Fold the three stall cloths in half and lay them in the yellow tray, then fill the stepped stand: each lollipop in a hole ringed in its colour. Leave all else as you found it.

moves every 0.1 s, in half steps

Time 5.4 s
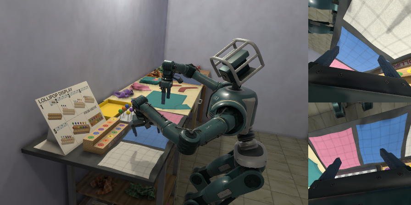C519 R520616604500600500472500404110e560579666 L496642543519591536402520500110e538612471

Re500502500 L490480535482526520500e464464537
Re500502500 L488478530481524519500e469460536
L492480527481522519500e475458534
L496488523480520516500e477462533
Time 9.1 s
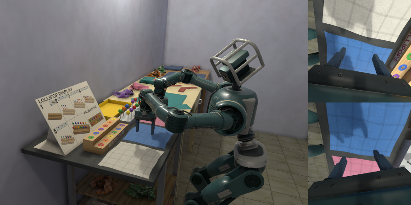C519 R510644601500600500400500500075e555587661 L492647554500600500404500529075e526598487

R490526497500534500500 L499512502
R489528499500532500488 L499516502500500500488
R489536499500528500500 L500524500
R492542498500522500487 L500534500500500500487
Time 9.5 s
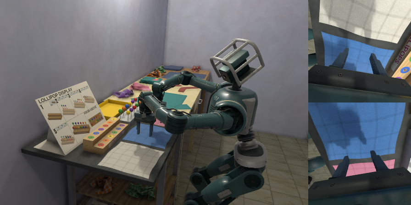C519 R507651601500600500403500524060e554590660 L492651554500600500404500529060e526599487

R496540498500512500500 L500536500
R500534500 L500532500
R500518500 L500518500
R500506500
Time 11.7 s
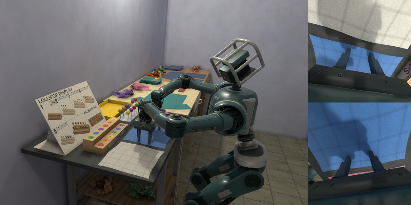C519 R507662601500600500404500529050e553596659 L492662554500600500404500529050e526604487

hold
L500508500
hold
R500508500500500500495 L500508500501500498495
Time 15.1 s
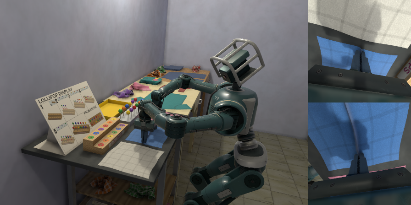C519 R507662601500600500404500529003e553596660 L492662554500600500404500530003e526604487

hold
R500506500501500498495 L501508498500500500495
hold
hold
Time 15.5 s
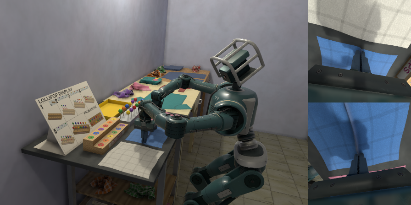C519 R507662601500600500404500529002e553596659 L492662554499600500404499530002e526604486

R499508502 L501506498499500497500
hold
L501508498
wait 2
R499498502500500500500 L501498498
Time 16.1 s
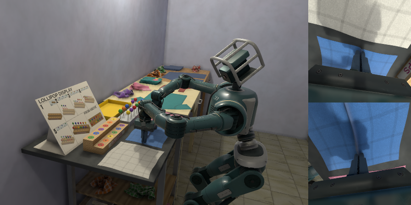C519 R507662601500600500404500529002e553596659 L492662554500600500404500530002e526604487

R497486501501500503500 L498488499500500500500
R497470501 L497470501501500503500
R497458501501500503500 L497458501500498504500
R495454502500500504500 L496454500500498504500
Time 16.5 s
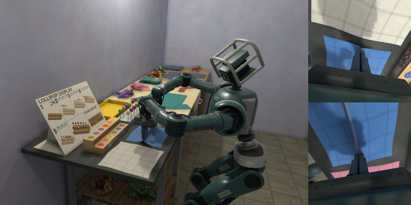C519 R506655601498600500404498529002e553593660 L491655554498600500404498529002e526602486

R494454503502500505500 L495454502502500505500
R488456505502500505500 L489458503502500505500
R483458507502500505500 L484460505502500505500
R478462506503500506500 L478462506501500507500
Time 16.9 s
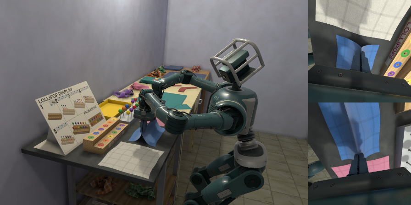C519 R503645602493600501405493529002e554588660 L488646555494600502404494529002e526599487

R475464509504500509500 L473464508502500508500
R469468511504500509500 L468466508504500509500
R465470510504500509500 L465470510503500511500
R465472510503500511500 L464472512503500511500e494484515
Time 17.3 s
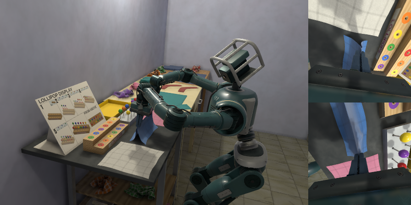C519 R496638604487599504405486529002e555585657 L481638557487599504405487529002e525596489

R464472512503500511500 L464472512503500511500e497480514
R464472512503500511500 L463472509503500511500e498484512
R464474512503500511500 L463472509503500511500e494492515
R466474511502500508500 L467474510501500510500
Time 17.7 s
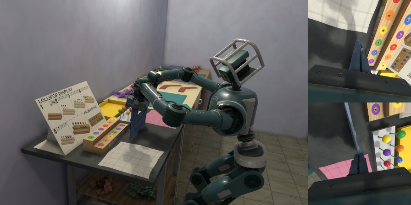C519 R488632606479598506407478528002e555582655 L473632560480598506406479528002e524593493

R472480510502500508500 L472480510502500508500
R478486506 L478486506
R485488506503500504500 L485490503502500505500
R494494503 L492494502
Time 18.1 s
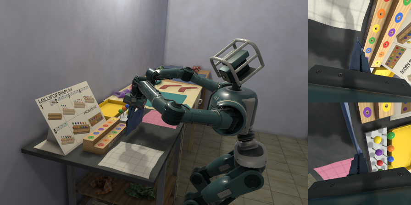C519 R484629608476597508407475528002e554581652 L469629561476597507407475528002e523592495

R497498501
hold
hold
hold
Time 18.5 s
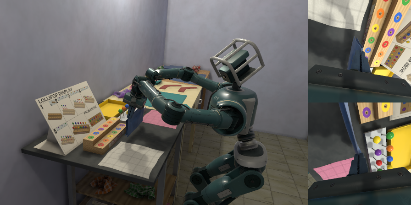C519 R484629608476597508407474528002e554581652 L469629561476597507408474528002e523592495

hold
R502502501
R502502501499500502500
hold
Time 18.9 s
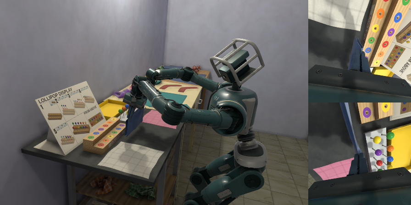C519 R484629608475597507408474528002e555581653 L469629561476597507408475528002e523592495

hold
hold
hold
hold
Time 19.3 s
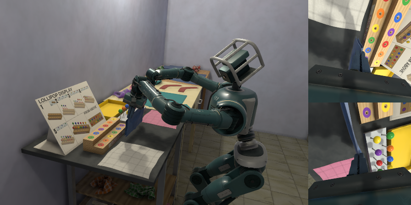C519 R484629608475597507408474528002e555581653 L469629561476597507407475528002e523592495

hold
hold
hold
hold
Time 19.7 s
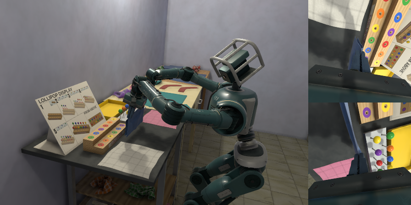C519 R484629608475597507408474528002e555581653 L469629561476597507407475528002e523592495

R500506500502500501500 L500506500501500503500
R500514500503500504500 L500514500502500505500
R503524499502500508500 L501524498502500508500
R505530498503500511500 L505530498501500510500
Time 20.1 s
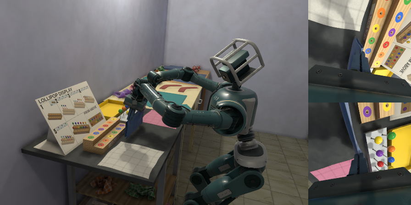C519 R485633608471595509409470528002e555582654 L469633561471595509409470528002e523594493

R513528498504500509500 L512530495503498511500
R518524496504500509500 L517526493504500509500
R519522494504500509500 L522522494504500509500
R522522494502500508500 L523522492501500510500
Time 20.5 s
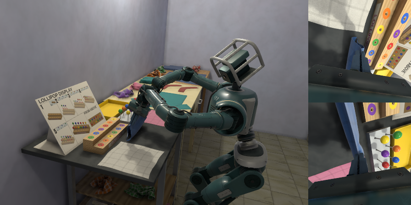C519 R488638606464593511411463526002e556582658 L473638560464593511411462527002e526597487

R523520495502500508500 L523520492501500510500
R524520493504500509500 L523520492502500508500
R524520493504500509500 L523520492502500508500
R524520493502500508500 L524520493502500508500
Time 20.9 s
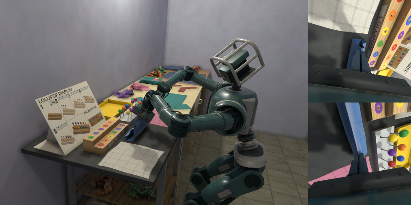C519 R494643605458590513414456525002e557582660 L478643558458590513414456526002e529600482

R523520495502502508500 L524520493502500508500e515506476
R522520494502502508500 L523522492502500508500e515502481
R523520492502500508500e503496499 L523522492502500508500
R523522495502500508500 L523520492502500508500
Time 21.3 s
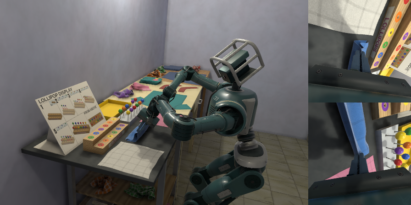C519 R499647603453587515417450525002e557582661 L484647557452587514417450525002e532601477

R523520492502500508500 L523520492502498508500
R523524492502500508500 L523524492502500508500
R522522494502500508500 L523524492502500508500
R522522494503500506500 L522522494502500508500
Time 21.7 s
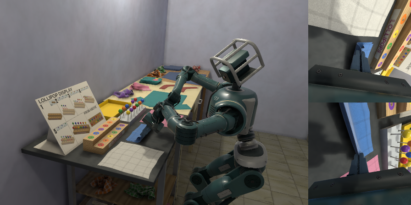C519 R504652602447584516420445524002e557582660 L489652555447583516420445524002e535604473

R522522494505500507500 L520522493502500508500
R522522494504500509500 L520522493502500508500
R519520494502500508500 L520520493502500505500
R516518495502500505500 L516516495502500505500
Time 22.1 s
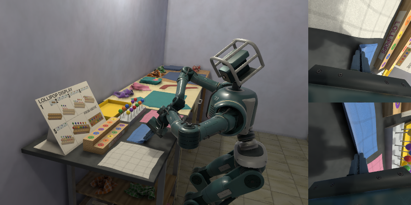C519 R508657600443580518423440523002e556583658 L493657554443580517423440523002e538606470

R514514496 L512514495502498505500
R510510499501500503500 L509510496
hold
hold
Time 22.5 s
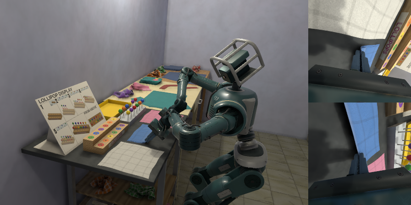C519 R510659600442579518424439523002e555584657 L495659553441579518424439522002e539607469

R500500500
hold
R500500500500500500510 L500500500500500500510
R500498500500500500507 L500500500500500500507
R500498500500500500510 L500498500500500500511
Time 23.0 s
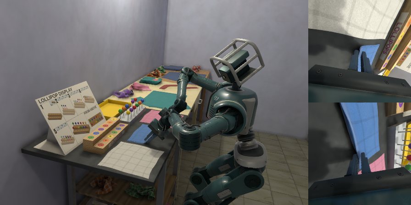C519 R510658600442579518424439523010e555584657 L495659553441579517424439522009e539607469

R500496500 L500496500
R500496500 L500496500
R503496499 L503496499
R508496498 L508496498
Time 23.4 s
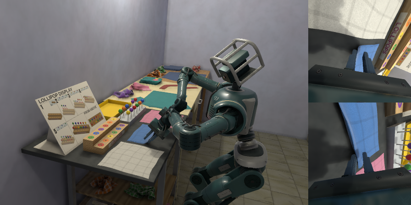C519 R511658600442579518424439523018e555583657 L495658553441579517424439522019e539607469

R516496495 L516496495
R523494492 L524494493
R528488490 L528488490
R530480491500500500506 L528480490500500500505
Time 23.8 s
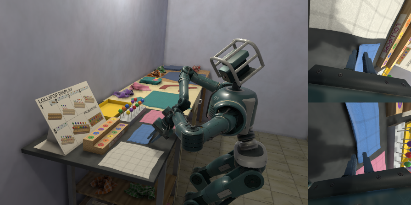C519 R516656598442579518424439523018e555582657 L501656551441579518424439522019e541607467

R524470493 L524472493
R517464493500500500508 L519466494500500500506
R511464497 L511464497
R503468499 L503468499
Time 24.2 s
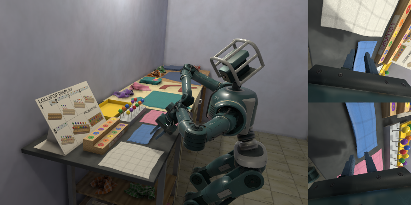C519 R519648597441579518424439523028e557577657 L504648550441579518424439522028e544605465

R500482500 L500482500
hold
hold
R501502519500500496500 L501502519498502495500
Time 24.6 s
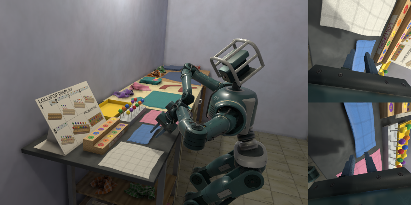C519 R519647597442579518424439523028e558576657 L504647551442579518424439522028e544604466

R505504541497500489505e517498544 L503504540497502489505
R508506566493500483500e531500569 L506504565493500483500
R510506583494500478504 L509506580494500478505e425478596
R510506590493500476500 L511506588492500477500e429480600
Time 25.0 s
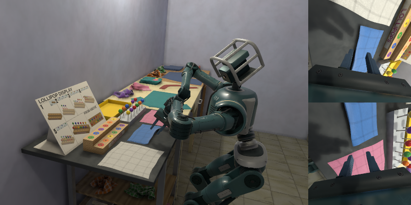C519 R521648613453587514416451525036e564577671 L505648566453587514416451525036e530601480

R511508588493500476503 L511506588493500476504e442484603
R511508588493500476500 L511506588493500476500
R511506588493500476503 L511504588493502476503
R511504588493500476500 L511504588493502476500
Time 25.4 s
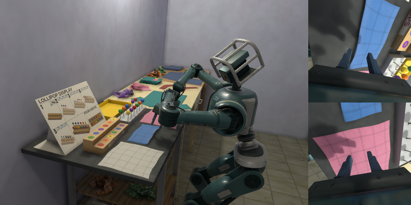C519 R523649632470595509409469527042e576581689 L508649585471595509409469528043e519598502

R511504588493500476503 L511504588493500476503
R511504588493500476500 L511504588495500477500
R511506588493500476504 L511504588495502477503
R511508588493500476500e538514527 L510506585495502477500
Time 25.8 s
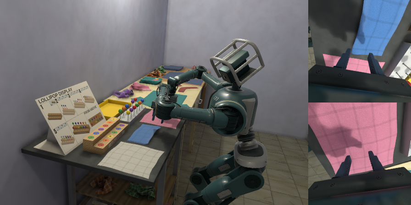C519 R526650652488599503405488528049e586587699 L510650605489599503405488530049e515599525

R512512586495500477500 L510512583494500478500
R509522571496500482500 L509524571495500484500e510508583
R505534553497500489500 L506534556497500489500e510514560
R501534535 L500534534
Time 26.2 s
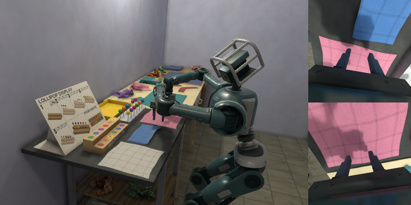C519 R527656666500600500404500529049e592590703 L512656619500600499404501530049e517602543

R501530519 L499530518
R501516507 L501516507
hold
hold
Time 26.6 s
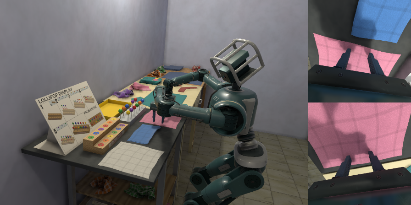C519 R527659667500600500404500529049e592592704 L512659620500600500405500530049e518604545

hold
hold
hold
R498498499
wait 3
R500504500 L500504500
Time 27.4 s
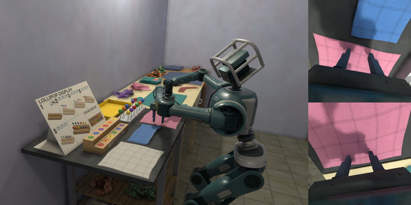C519 R527659667500600500404499529049e592592704 L512659620500600500404500530049e517604545

R500512500 L500512500
R500518500 L500518500
R500518500 L500518500
R500512500 L500514500
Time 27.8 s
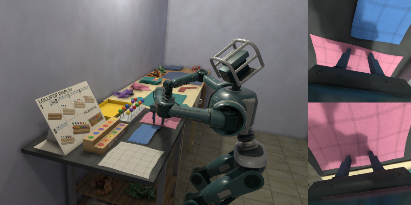C519 R527662667500600500404500529049e592593704 L512662620500600500405500530049e517606545

R500508500 L500510500
R500510500
L500508500
R500508500
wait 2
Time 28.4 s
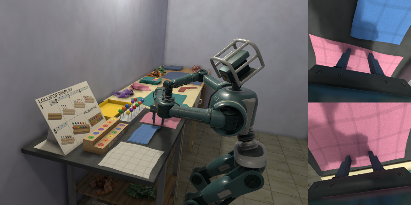C519 R527662667500600500404500529049e591594704 L512662620500600500404500530049e517606545

R500508500500502500494 L500508500500500500495
hold
hold
R499506502 L497506501
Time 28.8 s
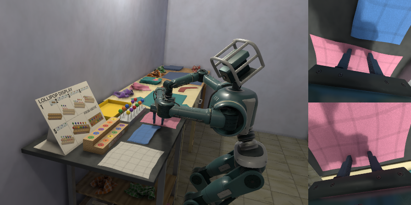C519 R527662667500600501404500529044e591594704 L512662620499600500405499530044e517606545

R499506502500500500495 L497506501499500497494
hold
L500508500500500500500
hold
